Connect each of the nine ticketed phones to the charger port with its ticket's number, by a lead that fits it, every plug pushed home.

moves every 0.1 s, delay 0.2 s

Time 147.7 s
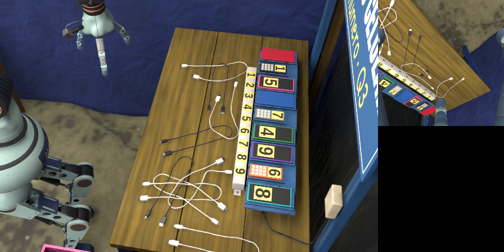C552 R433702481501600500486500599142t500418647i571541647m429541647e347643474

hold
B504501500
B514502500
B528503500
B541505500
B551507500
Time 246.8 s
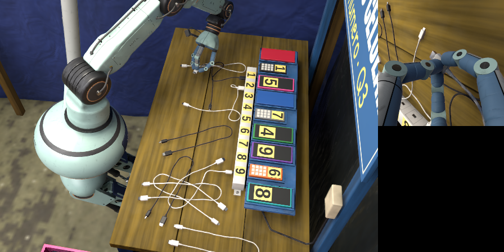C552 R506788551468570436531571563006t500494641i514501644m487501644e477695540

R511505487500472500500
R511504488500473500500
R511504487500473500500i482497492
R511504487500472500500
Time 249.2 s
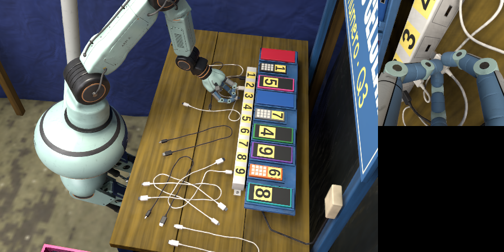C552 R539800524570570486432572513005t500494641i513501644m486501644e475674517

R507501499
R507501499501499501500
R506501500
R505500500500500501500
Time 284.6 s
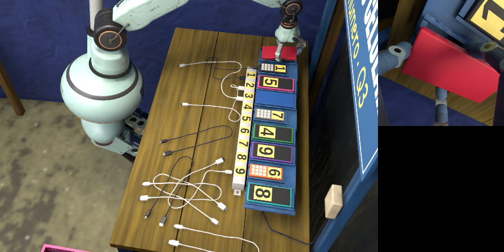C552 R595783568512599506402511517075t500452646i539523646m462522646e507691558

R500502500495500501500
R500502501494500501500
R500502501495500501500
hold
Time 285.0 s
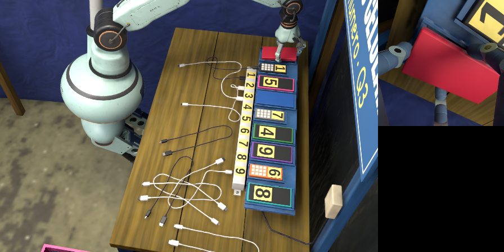C552 R595784567511599501402511517075t500452646i538524646m461522646e507692559

R500500500499500500500
hold
Rt500524494i471481490m531485489
Rt500518497i478485494m524489494
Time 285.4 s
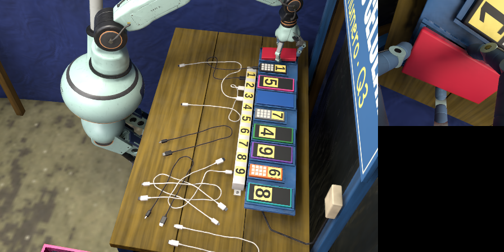C552 R595784568510599498402511517075t500452646i539523646m462522646e508693560

R499500500t500506499i492495499m508496499
R498500501t500499500i501501500m499500500
R497501501t500497500i502502500m497501500
R497501501t500496500i504503500m496503500
R498500501t500495500i505503500m494505500
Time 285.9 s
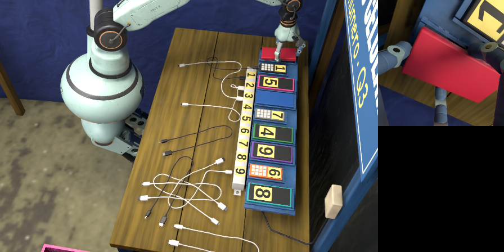C552 R595784568510599498402511517080t500450646i541525647m460522646e507692560

R498500502t500497500i505502500m493506500
R497500501t500500501i503500500m495503500
R497500500m499501500
Rt500502500m501499500
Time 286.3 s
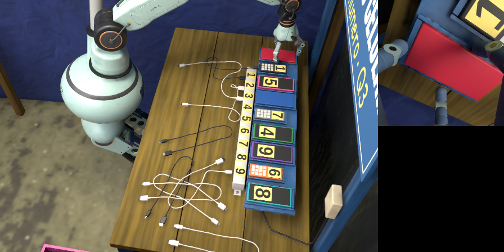C552 R593784568510599498402511517091t500446647i546527647m453527646e507691560

hold
R500501501500500502500
R500501500500500504500
R501501500501500505500
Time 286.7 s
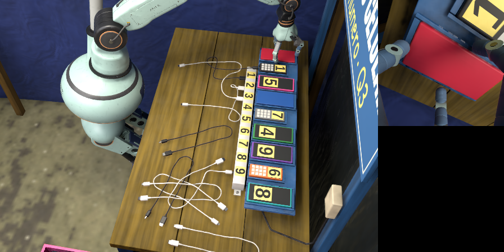C552 R593784568509600498402510517089t500448646i546526647m454526646e507691560

R501501500501500505500
R501501500501500504500
R501501500501500503500
hold
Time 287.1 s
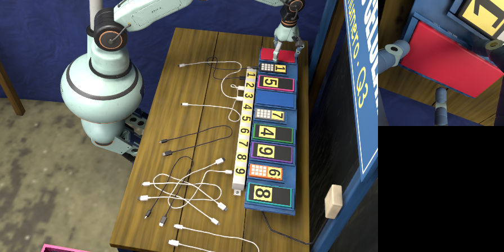C552 R593785568502600499401502517089t500448646i546526647m454526646e509696560

hold
R499501500t500499501
hold
hold
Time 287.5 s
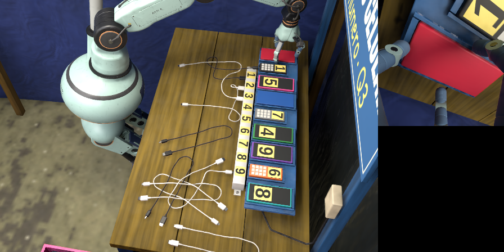C552 R593785568502600499401502517089t500447647i546526647m454526646e510697560

R501501500
R502500499
R502500499
R503499500
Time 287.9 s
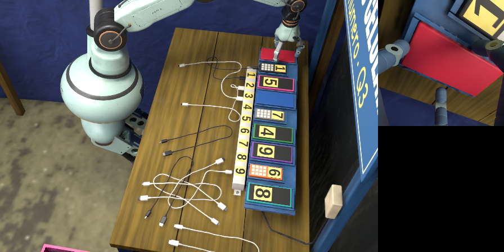C552 R594785568501600499401501517090t500447647i546526647m454526646e510698560

R502498500
R501496500
R501492500
R500488500
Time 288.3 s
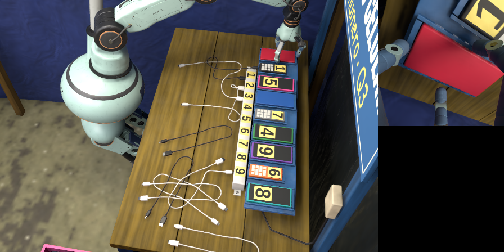C552 R595783568501600499401501517090t500447647i546526647m454526646e510699560

R498485500
R497485501
R498491501
hold
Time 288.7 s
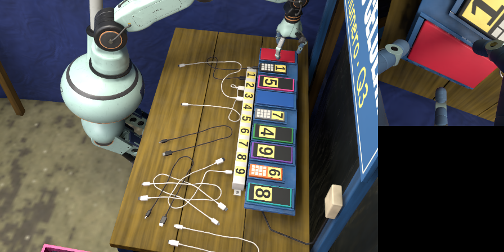C552 R594777568501600499401501517090t500447647i546526647m454526646e509696560

hold
hold
R498492500498501499500t500505499i495497500m506497500
R496485499496502498500t500511499i489494500m511494500
R493485499491503496500t500511500m511494500
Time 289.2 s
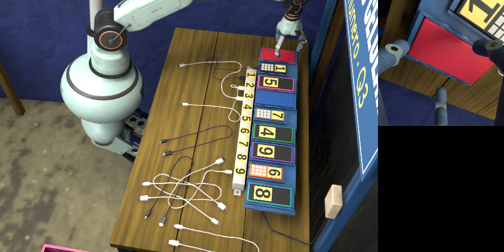C552 R594777568501600499402501517089t500447647i546526647m454526646e508694560

R489490498485505495500t500512500i490494500m510494500
R484495498481506494500t500512500i490494500m510494500
R480499497478506492500t500512500i489494500m510494500
R479502496477504489500t500512500i489494500m510494500
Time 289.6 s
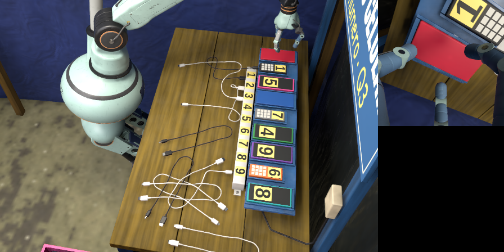C552 R590771567507598482403511522062t500461647i534520647m466520646e503685565

R479504496477501486500t500512500i489494500m510494500
R480504496480498485500t500512500i489494500m510494500
R480504495484495484500t500503499i495497499m504498499
R481504495488493484500t500510496i486492494m513492494
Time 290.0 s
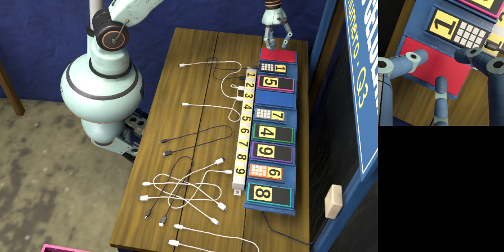C552 R580772564525582449409538517030t500478647i520512647m479512647e494677572

R481504495492491484500t500503499i496498498m503498499
R482504494496490485500t500511496i488493494m512493495
R482504494500489487500t500498502i504502503m497502503
R482503493504489488500t500503499i495497498m505497498
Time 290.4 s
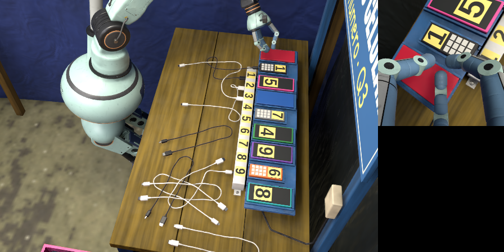C552 R574773562546568443418557502013t500484645i512507644m487507644e487670572

R482503493507490490500t500495503i505503504m496503503
R482503493510491492500i505503503m496502503
R481503493513492494500m495503503
R481503493515494496500
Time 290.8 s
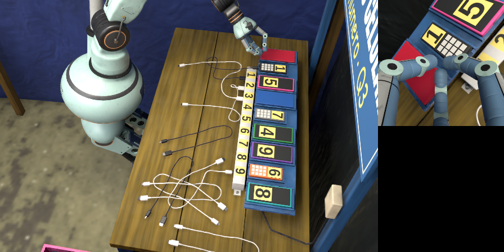C552 R566775560565562456429571494011t500485645i511506645m489507644e480663568

R480504492515495498500i501501500
R479506492515496501500
R480507492515498502500
R489510492511499503500
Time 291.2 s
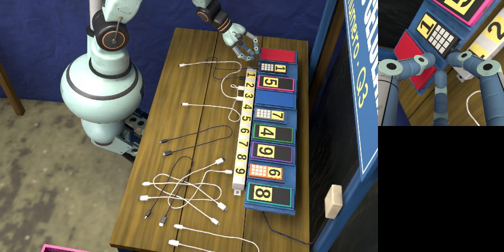C552 R556777557572566479433574505019t500482647i515509647m485509647e474657561

R498512494506500503500
R503508497
hold
R500500500
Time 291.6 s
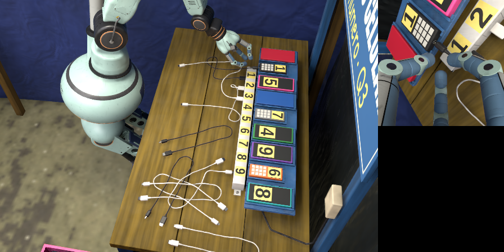C552 R553781555570571487431571513019t500482647i515509647m484509647e475658558

hold
R501501500
R504504499
R507508497501499500500
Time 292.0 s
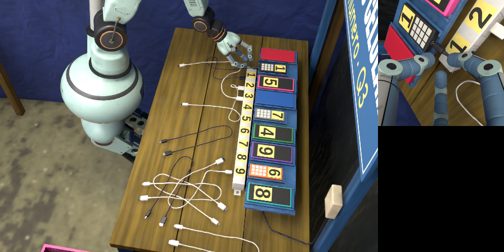C552 R554781555570571487431571513019t500482647i515509647m484509647e476658558

R508510496501498500500
R507509496
R505506497500499500500
R504505498
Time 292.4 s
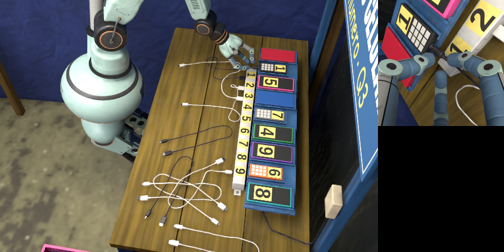C552 R557785554570571488430571512019t500482647i515509647m484509647e480661557

R502503499
hold
R500500500
Rt500505500i496497500m505497500
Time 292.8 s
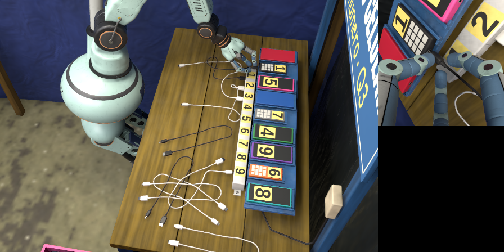C552 R558786553570571489430571512019t500482647i515509647m484509647e481662557

hold
Rt500505500i496497500
Rt500503499i496498498m504498498
Rt500507497i491495495m509495495
R500500501t500501500i499500500m501500500
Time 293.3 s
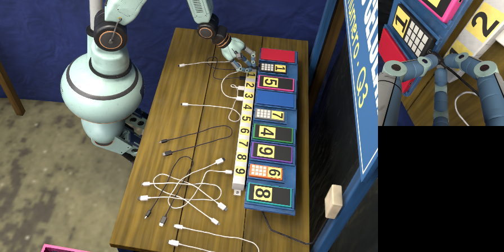C552 R558786553570571489430571512009t500488647i511506647m489506647e481662557

R500501502t500499501
R500501502m497502502
R501501502
hold
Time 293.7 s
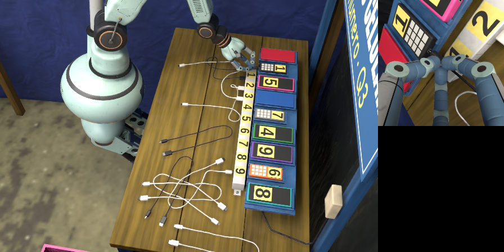C552 R558787554570571489430571512005t500489646i509505646m491505646e482662557

hold
hold
R502500500t500505500i497498500m504498500
R504500499
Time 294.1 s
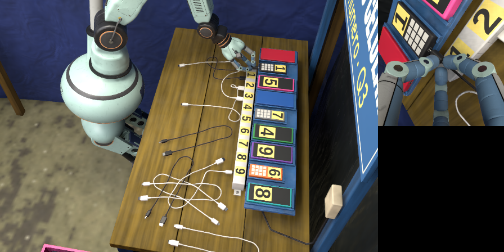C552 R558787554570571489430571512006t500489647i510506646m490506646e482662557

R505500499t500505500i496498500m504497500
R505500499t500502499i497498498m503498498
R507501499t500504497i493495495m507495495
R508501499t500506497i492494495m508494495
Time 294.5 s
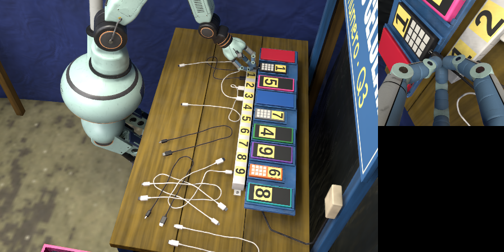C552 R559787554570571489430570512001t500493646i508506647m492506647e482663557

hold
hold
R507500499t500504498
R508499499
hold
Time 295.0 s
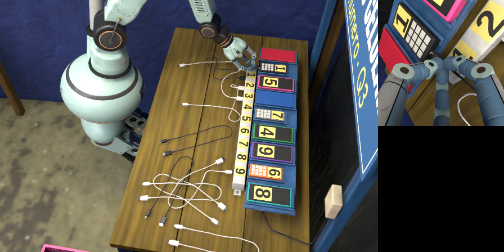C552 R560787554569571489430570512001t500495646i508507646m493507647e482663557

R509500499
hold
hold
R509499499
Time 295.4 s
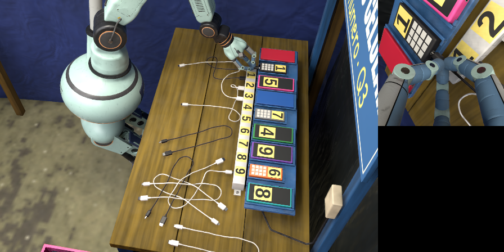C552 R560786554569571489429570512000t500497644i507508646m493507647e482662557

R510499499
R509500499
R509500499
hold
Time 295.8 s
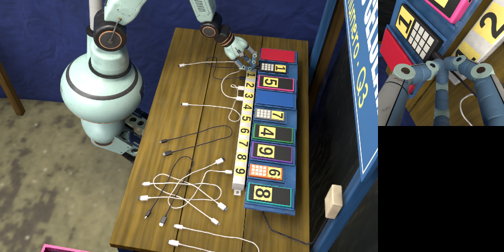C552 R561786554569571489429570512000t500498644i507507646m492506647e482662557

hold
hold
R504500500t500499500i494493496m507494496
R499500501t500493501i500497498m501497498
R498500501t500486503i506501500m494502500
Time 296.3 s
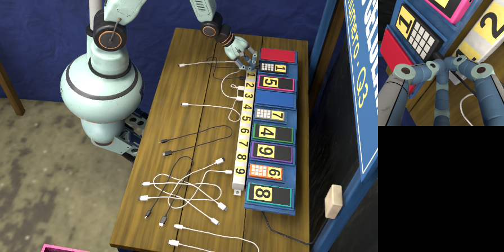C552 R560786554569571489430570512000t500497644i508506646m493506647e482662557

Rt500489502i505502500m495502500
R498498500t500489501i509505501m490505500
R495495500i506503501m494503500
R492491502501501499500t500492500i507504500m493504500
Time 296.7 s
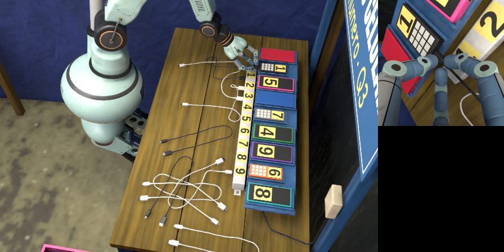C552 R560785554570571489430571512014t500485646i513508646m487507646e481662557

R488488503502503499500i504502500
R483487505504508498500
R479489507506514497500t500499500
R475494510508519497500
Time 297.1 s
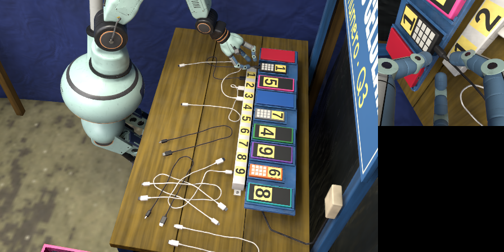C552 R555781555570570487433572518028t500477646i519511646m481511646e475658558

R473499512509523497500
R472502513508525498500
R474505513507526498500
R476506512506527498500
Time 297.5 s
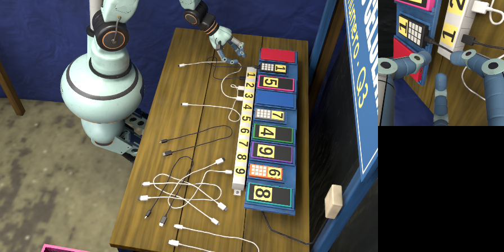C552 R543779560567569473447570547029t500477646i519511646m481511646e471656564

R478505511505527499500
R479505511505527499500
R480505510504527498500
R482504509504527499500
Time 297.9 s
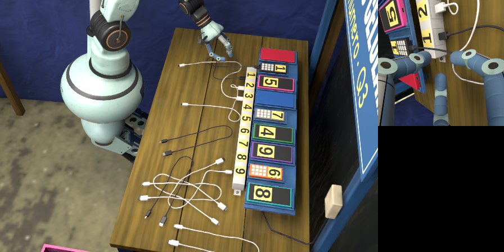C552 R533782565555570454473566570029t500477646i519511646m481511646e472658572

R483504509505528500500
R484504508505527500500
R485504508505527500500
R486503508505527501500
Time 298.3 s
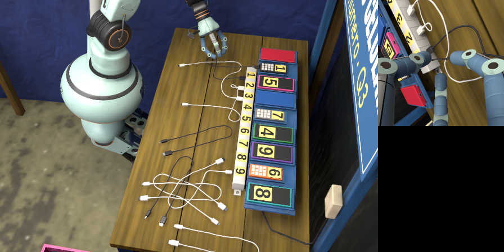C552 R524784569531574440509560579029t500477646i519511646m481511646e474661578

R487503507504527501500
R487503506504527502500
R487503506505527503500
R487503506505528503500
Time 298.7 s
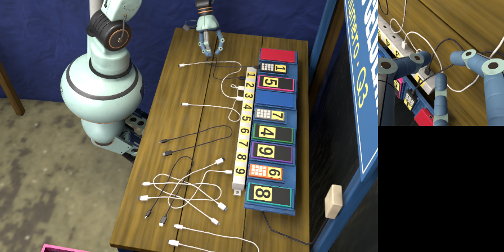C552 R518785572508578437536556574029t500477646i519511646m481511646e477664580

R487503506505527504500
R487503506505527505500
R488503506505526506500
R487504505505526507500
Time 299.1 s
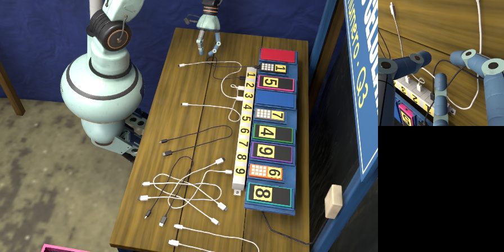C552 R510786575475582448563554555029t500477646i519511646m481511646e481666578

R486505504504526508500
R486506504504527509500
R486507504503526510500
R486509502503523511500
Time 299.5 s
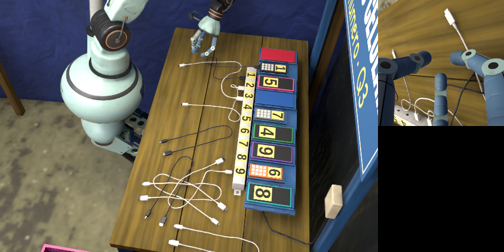C552 R505788578452581466573558535029t500477646i519511646m481511646e487670574

R488510501502520510500
R489511499501514508500
R491510499500508507500
R494506499500504504500
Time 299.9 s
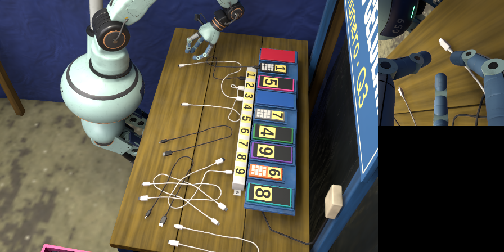C552 R499792579434573485572568515029t500477646i519511646m481511646e494676571

hold
hold
R500500500
R500501500
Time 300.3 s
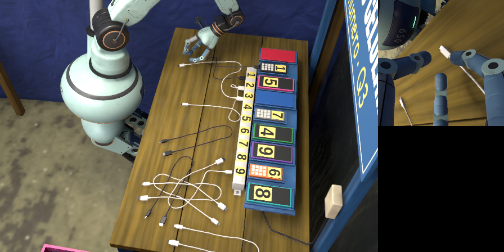C552 R497794579430571488570571513029t500477646i519511646m481511646e495678570

R496506499500499500500t500503499i496498499m504498499
R491512497500497500500t500502500i498499500m502499500
R490514497500496500500t500503499i496498499m503498499
R491514498500497500500t500499501i501501501m499501501
R492513498t500502499i497498499m503498499
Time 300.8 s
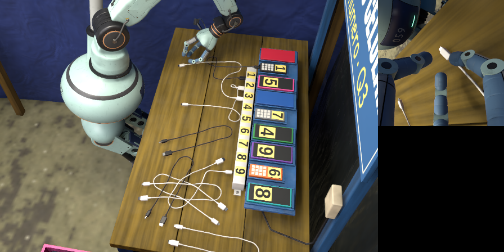C552 R495797578431571486569571515024t500479646i517510646m483510646e496679572

R492510498500499500500t500499501i501500501m499501501
R494507498t500500501i501500500
R496505499
Ri501501500
